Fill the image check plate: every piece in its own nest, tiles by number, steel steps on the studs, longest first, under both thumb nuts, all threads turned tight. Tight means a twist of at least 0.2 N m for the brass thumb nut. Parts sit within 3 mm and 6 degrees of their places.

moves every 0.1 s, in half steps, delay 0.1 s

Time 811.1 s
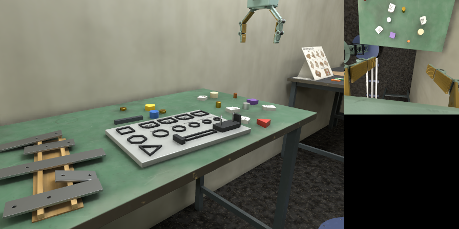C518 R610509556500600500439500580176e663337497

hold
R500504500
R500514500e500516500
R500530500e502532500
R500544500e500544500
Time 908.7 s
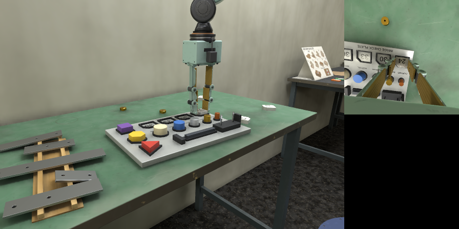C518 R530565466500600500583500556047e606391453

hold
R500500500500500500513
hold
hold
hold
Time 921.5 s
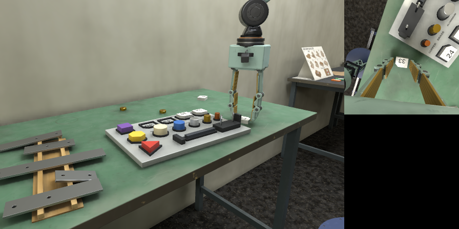C518 R569569457500600500418500557062e620378449

R500502500
hold
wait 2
R500500500500500500473
hold
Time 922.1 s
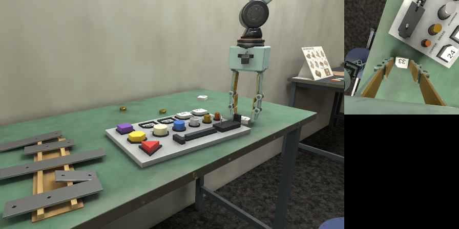C518 R569569457500600500418500557062e620378449

hold
hold
hold
hold
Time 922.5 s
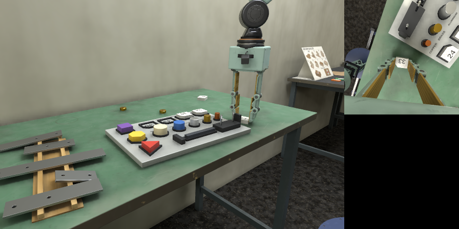C518 R569569457500600500418500557047e620378449

hold
R500498500
R498494500
R494478499500504500500
R487458498500510500500
R468440494500526500500
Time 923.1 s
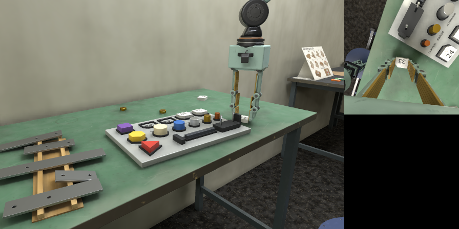C518 R569567457500600500418500558047e621377449

R448436492500542498500
R428450487500556498500
R414470486500566500500
R405488483500570500500
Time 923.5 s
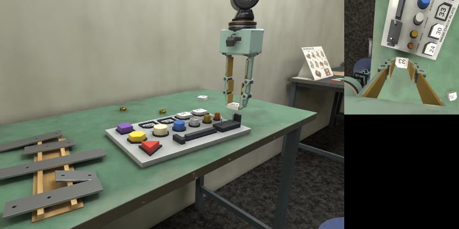C518 R559555455500600500439500579047e626374446

R403496484500574502500
R403500484501576504500
R403500484501576504500
R403502484499574504500
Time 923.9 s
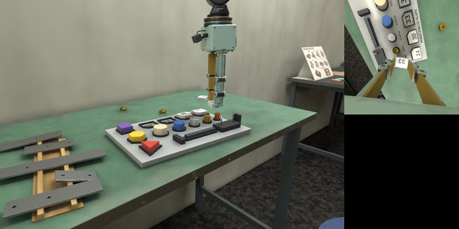C518 R538553452502600501489500599047e616381444

R403504484499574504500
R403502484501574506500
R405502483501574504500
R412502484501570504500
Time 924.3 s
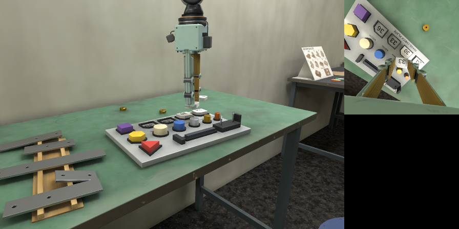C518 R518553449502600500544499590047e605391442

R420506487499562504500
R443520488499544506500
R464534494501528506500
R483538497501514504500
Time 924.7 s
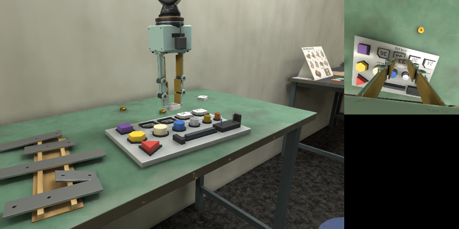C518 R501554446502600500579498562047e596401441

R491532498
R498522498498502502500
R500512500
hold
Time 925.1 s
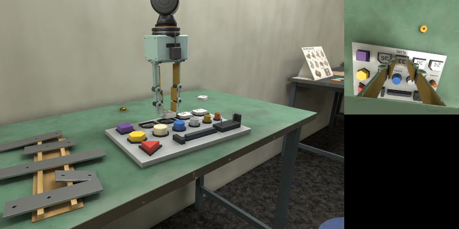C518 R499561445501600500583499556047e592405441

hold
hold
R500502500
R500504500
R500508500
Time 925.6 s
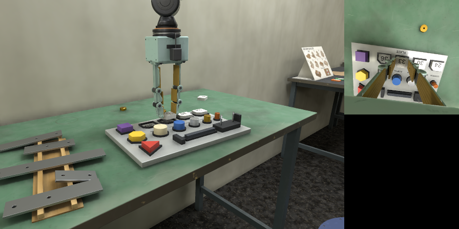C518 R499561445500600500583500556047e592405441

R500510500
R500510500
R500510500
R500508500
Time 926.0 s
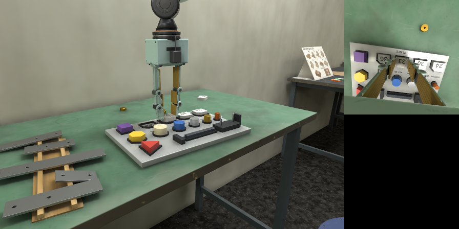C518 R499563445500600500583500556047e591406441

R500506500
R500504500
hold
hold
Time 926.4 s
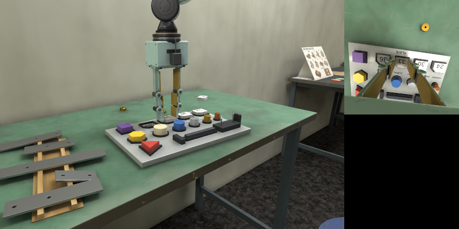C518 R499565445500600500583500556047e591407441

R500500500500500500513
hold
hold
hold
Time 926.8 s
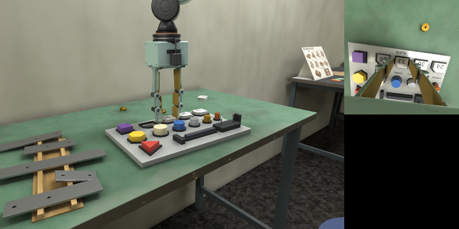C518 R499565445500600500583500556060e591407441

R500498500
R500490500
R503480504
R510470519500506500500
R518468539500512500500
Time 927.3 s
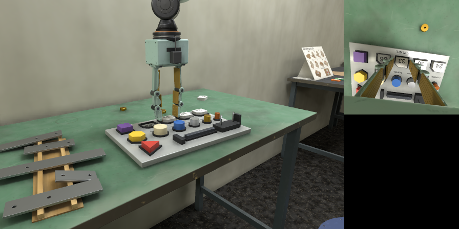C518 R499563445500600500583500556060e592405441

R529476568500520500500
R540486592500528500500
R549496609500534500500
R553498618500536498500
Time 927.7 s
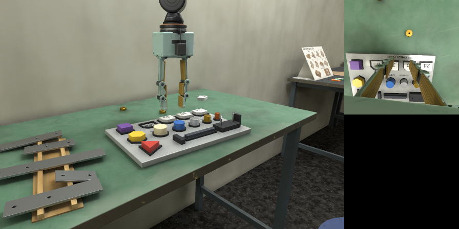C518 R505558459499600500590501543060e597400448

R553498620500536498500
R553500622502536498500
R556500624502536498500
R554500624504536497500
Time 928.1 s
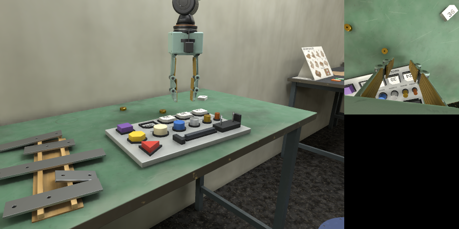C518 R516557484499600499598501517060e604396464

R556500624504538497500
R555500622504538497500
R554500624502538498500
R553500622502536498500
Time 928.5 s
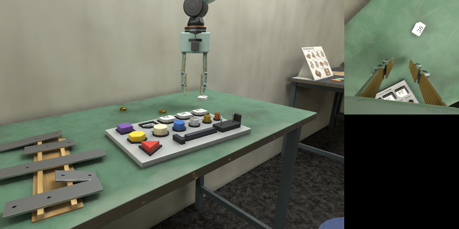C518 R528557511499600499599501489060e610394479

R550500615504534497500
R543500598504530499500
R530506572504520499500
R521510545504512497500
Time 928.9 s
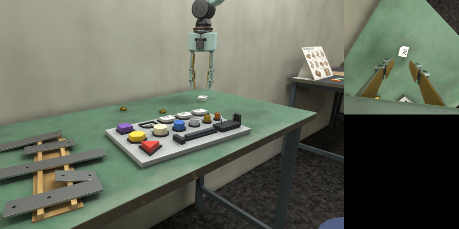C518 R539557535499600498593500464060e616395493

R510518521504506497500
R504522509504504499500
R500518502
R500510500
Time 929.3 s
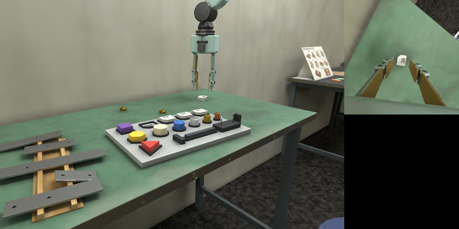C518 R542561542500600499591500458060e617397497

hold
hold
hold
R500506500500500500492
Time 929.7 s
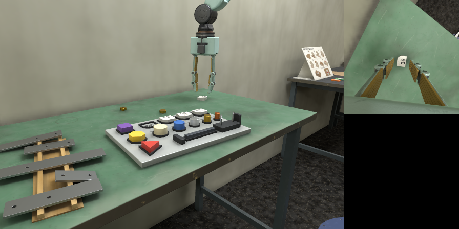C518 R542562542500600500591500458060e616397497

R498512498
R498522498
R500528498
R500528500500502500500
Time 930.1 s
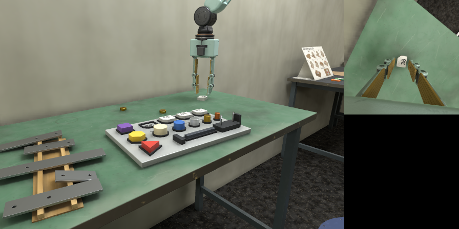C518 R541565541500600500591500458052e615399497

R500520500
R500510500
R500506500
hold
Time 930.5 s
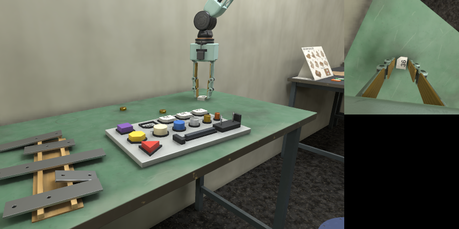C518 R541569541500600500590500457052e613401498

hold
hold
R500500500500500500473
hold
hold
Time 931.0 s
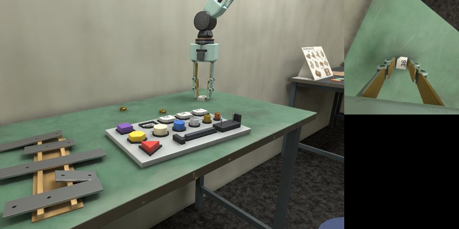C518 R541569541500600500590500457046e613401498

hold
hold
R500498500
R500494500500498500500
R497476494500494500500
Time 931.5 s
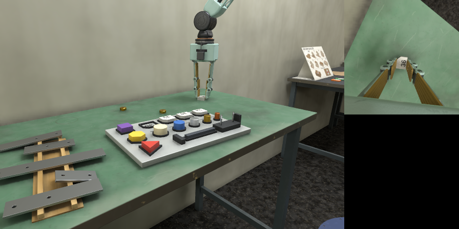C518 R541569541500600500591500458037e613401498

R491456483500488500500
R478444459500474500500
R465446435500456498500
R453464413500440498500
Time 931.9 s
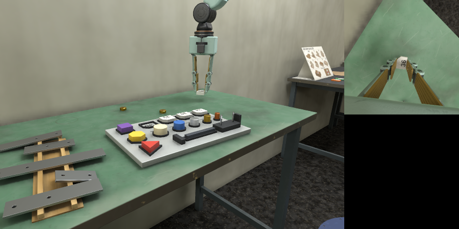C518 R538560536499600500596501472037e615397494

R445480401500432498500
R441492393500426500500
R441496391498424500500
R441498391498424500500
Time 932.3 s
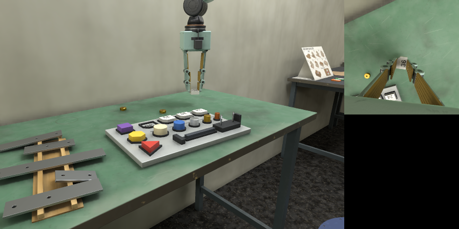C518 R527556514501600501597499523037e610395481

R439502389496424501500
R440502389496424501500
R439500389496424503500
R440500389496424503500
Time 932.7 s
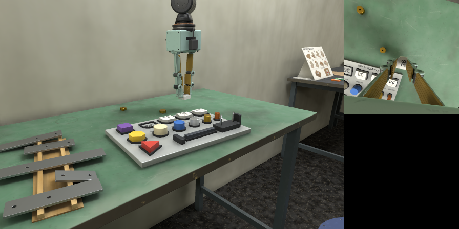C518 R514555490501600501569498573037e603397467

R440500389498424502500
R439502389498422502500
R439500389496422503500
R439502391496424501500
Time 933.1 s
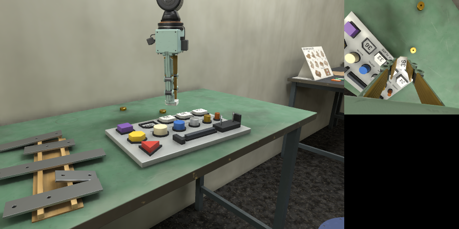C518 R501555466501600501517498599037e596402453

R441500391496426503500
R444502397498428502500
R450502408498436502500
R463508432496454503500
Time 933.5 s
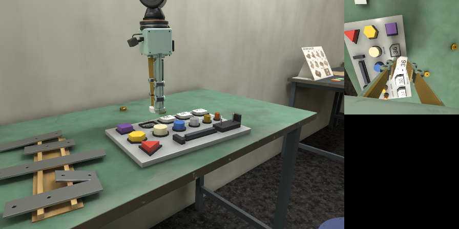C518 R488555443501600501462499593037e589409440

R476516458496470503500
R486522480496484503500
R495526493498494502500
R498520498498498502500
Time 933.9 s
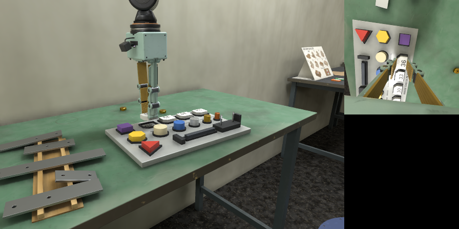C518 R483559435501600501445500583037e585414434

R500508500
R500502500
R500502500
hold
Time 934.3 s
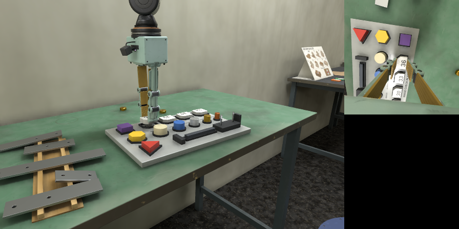C518 R483561435500600500444500583037e584415435

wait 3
R500502502
R500506502
R500510500
R500512500
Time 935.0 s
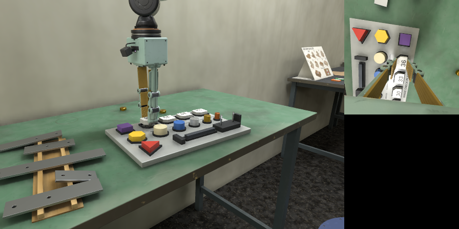C518 R483562435500600500444500583037e584416435

R500510500
R500508500
R500506500
R500506500
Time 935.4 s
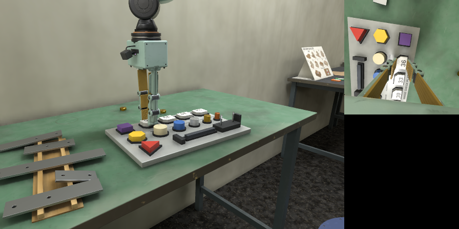C518 R483564435500600500444500583037e584417435

hold
hold
R502500500500500500529
hold
hold
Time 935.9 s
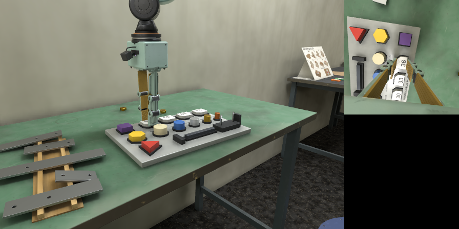C518 R484565435500600500444500583038e583417435

hold
hold
hold
hold
R500494500
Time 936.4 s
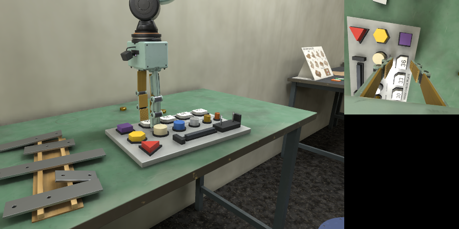C518 R484565435500600500444500583066e583417435

R501484496500502500500
R505466485500504500500
R511454471500506500500
R518456454500508500500
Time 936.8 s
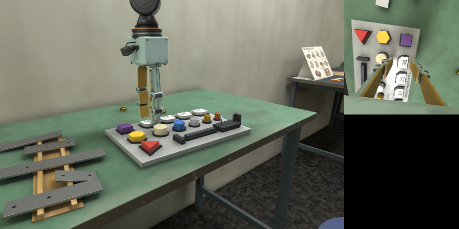C518 R484560433500600500446500584066e585415434

R522470445500510498500
R521484449500510498500
R514492465500508498500
R508500480
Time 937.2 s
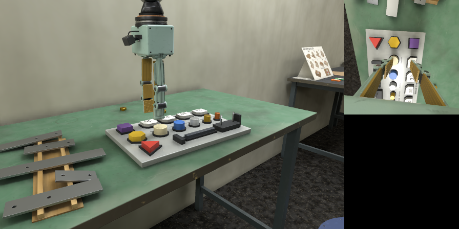C518 R489554423499600500452499588066e589408428

R504504489500502498500
R502504498
R500504498
hold
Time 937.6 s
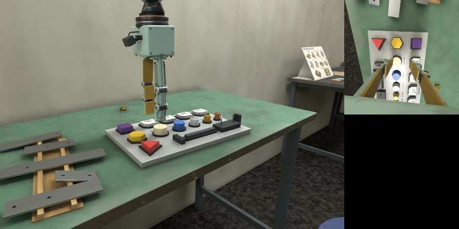C518 R489555420500600500453500588066e590408426

hold
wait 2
B506500500
B516501500
B527501500
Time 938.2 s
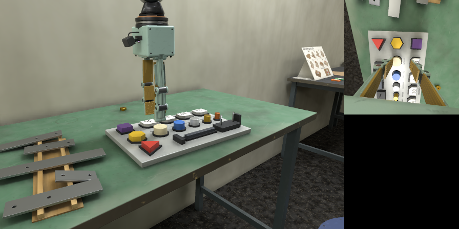C518 R489555420500600500453500588066e589408426

R500500498500500500500 B538501500
B547502500
B554502500
B559502501
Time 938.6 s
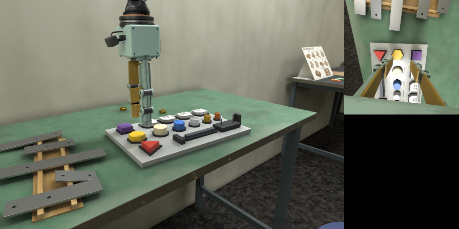C518 R477555411500600499453500588066e578408417

B562502500
B563502500
B561502500
R500500500 B558502500
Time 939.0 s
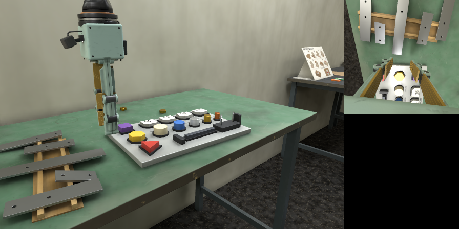C518 R457555394500600500453500588066e557408400

B552502500
B545501500
B536501501
B526501500
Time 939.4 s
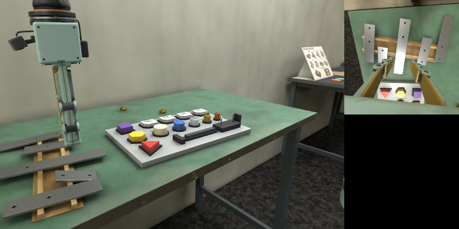C518 R439555379500600500453500588066e539408386

B515501500
hold
hold
hold
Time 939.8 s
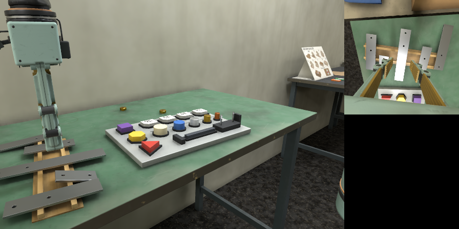C518 R433555374500600500453500588066e534409380

hold
hold
hold
R495502497
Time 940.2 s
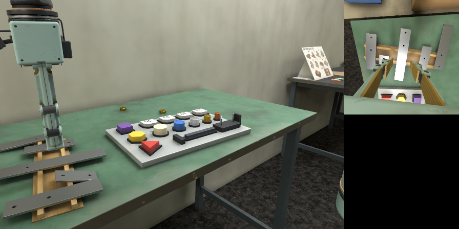C518 R434555375500600500453500588066e534408381

R491504494
R489514494
R491524496
R493528497
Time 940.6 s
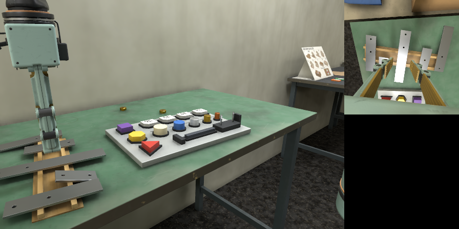C518 R432557374500600500453500588066e533410380

R495522497
R498512498
R500506500
hold
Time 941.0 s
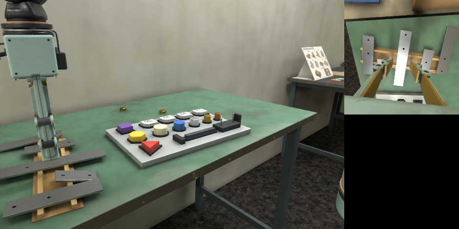C518 R431561373500600500453500588066e530413380

hold
R500502500
hold
hold
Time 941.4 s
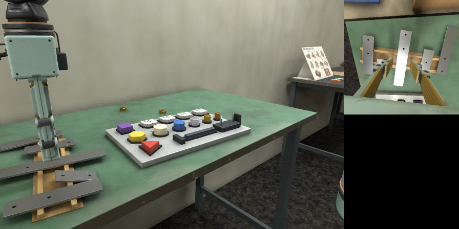C518 R431561373500600500453500588066e531413380

hold
R500504500500500500492
R500508500
R500518502
R500526502
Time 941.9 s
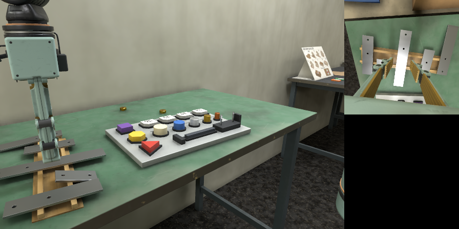C518 R431562373500600500453500588064e530413380

R498526500
R498518500
R500510500
hold
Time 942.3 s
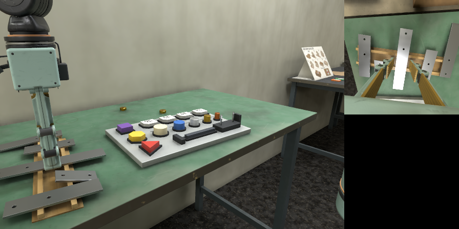C518 R431567373500600500453500588058e528416380

hold
R500500500
hold
hold
R500500500500502500473
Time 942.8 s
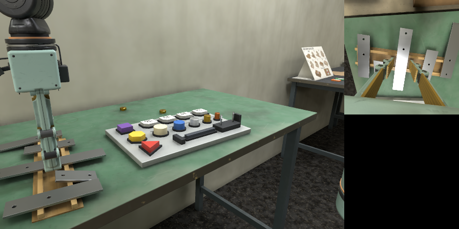C518 R431568373500600500453500588058e528416380

hold
R500500500500500500500
hold
hold
